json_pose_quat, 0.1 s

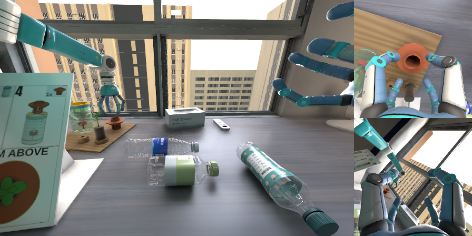R 420 -9 287, 0 91 42, 100 0 1, 79, tips 0 -46 123, 46 0 123, 0 46 123, -46 0 123. L 473 616 103, 1 0 -100, 99 -10 1, 69, tips 0 41 123, 41 0 123, 0 -41 123, -41 0 123. Base. Head 32 18. Camera 156 49 252, 81 50 -31, 53 -85 0
{"right": {"position": [0.420, -0.009, 0.287], "rotation": [0.593, -0.380, -0.383, -0.598], "gripper": 0.079, "thumb": [0.000, -0.046, 0.123], "index": [0.046, 0.000, 0.123], "middle": [0.000, 0.046, 0.123], "ring": [-0.046, 0.000, 0.123]}, "left": {"position": [0.473, 0.616, 0.103], "rotation": [0.005, 0.741, 0.671, 0.003], "gripper": 0.069, "thumb": [0.000, 0.041, 0.123], "index": [0.041, 0.000, 0.123], "middle": [0.000, -0.041, 0.123], "ring": [-0.041, 0.000, 0.123]}, "base": [0.000, 0.000, 0.000], "head": [0.557, 0.316]}

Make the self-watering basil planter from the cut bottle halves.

{"right": {"index": [0.047, 0.000, 0.123], "ring": [-0.047, 0.000, 0.123]}, "left": {"position": [0.473, 0.616, 0.088], "rotation": [0.004, 0.741, 0.671, -0.002], "gripper": 0.059, "thumb": [0.000, 0.036, 0.123], "index": [0.036, 0.000, 0.123], "middle": [0.000, -0.036, 0.123], "ring": [-0.036, 0.000, 0.123]}, "head": [0.555, 0.316]}
